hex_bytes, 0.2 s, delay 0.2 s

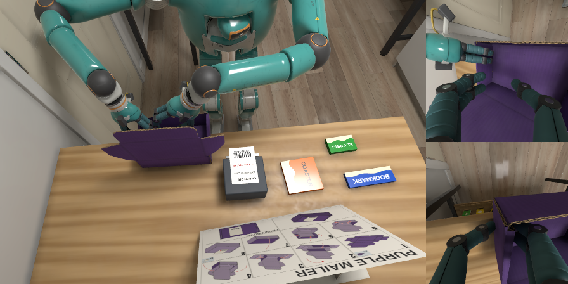R -299 760 414, 20 96 -19, 98 -19 7, 5, tips 0 -10 143, 12 12 145, -12 12 145. L -187 666 392, -58 81 -2, 81 58 2, 44, tips 0 34 147, 12 -27 146, -12 -27 147. Base. Camera 789, -7 89 45, 100 8 0

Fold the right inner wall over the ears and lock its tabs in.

800800800800800800FED8008008008008008008007F380475E6439C68EC7A57A5AD1800800800800800800800800800800800800
